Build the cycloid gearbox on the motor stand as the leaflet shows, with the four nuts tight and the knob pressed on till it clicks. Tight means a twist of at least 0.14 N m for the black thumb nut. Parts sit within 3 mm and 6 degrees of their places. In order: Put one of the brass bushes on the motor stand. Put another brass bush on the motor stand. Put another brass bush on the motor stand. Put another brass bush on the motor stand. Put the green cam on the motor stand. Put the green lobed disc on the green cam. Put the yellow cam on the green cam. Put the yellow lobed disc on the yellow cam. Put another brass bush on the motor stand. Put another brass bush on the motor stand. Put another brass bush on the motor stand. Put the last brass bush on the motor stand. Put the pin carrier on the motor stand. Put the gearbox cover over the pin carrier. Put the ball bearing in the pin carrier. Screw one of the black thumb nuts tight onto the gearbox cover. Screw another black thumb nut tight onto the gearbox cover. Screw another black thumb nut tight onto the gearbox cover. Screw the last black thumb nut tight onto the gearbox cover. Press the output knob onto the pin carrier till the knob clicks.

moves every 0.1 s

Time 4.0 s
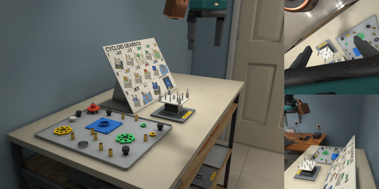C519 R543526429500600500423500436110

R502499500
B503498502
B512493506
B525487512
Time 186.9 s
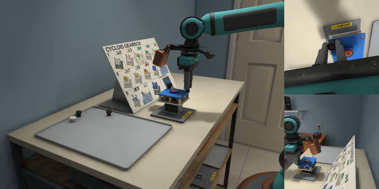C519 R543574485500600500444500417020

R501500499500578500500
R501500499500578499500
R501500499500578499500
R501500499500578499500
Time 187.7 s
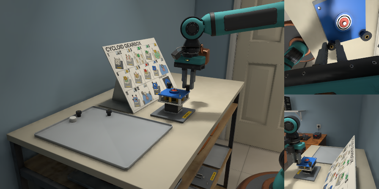C519 R543574485500600500424500565020

R501500499499577500500
R501500499499574500500
R501500499499555500500
hold
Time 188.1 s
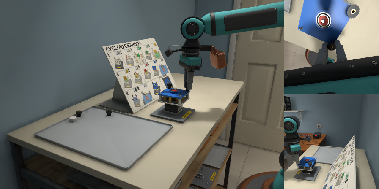C519 R543574485499600500485500599020

hold
hold
hold
hold
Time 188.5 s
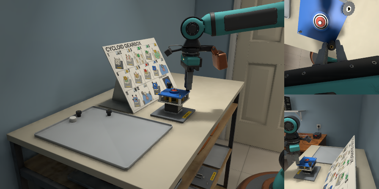C519 R543574485499600500492500600020

R501500500500477500514
R501500500500454500508
R501500499500434499500
R501499499500427500500
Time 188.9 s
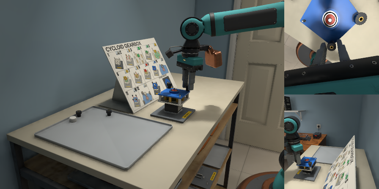C519 R543574485500600500448500586028

R502498499500424500500
R502498500500423500500
R502498500500423500500
R501499500500423501500
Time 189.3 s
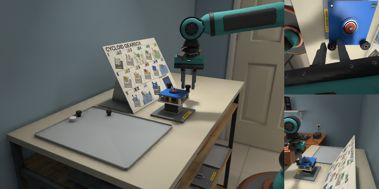C519 R543574485501600499402501520028

R501499500500423501500
R501499500500423501500
R501499500501423501500
R501499500500423501500
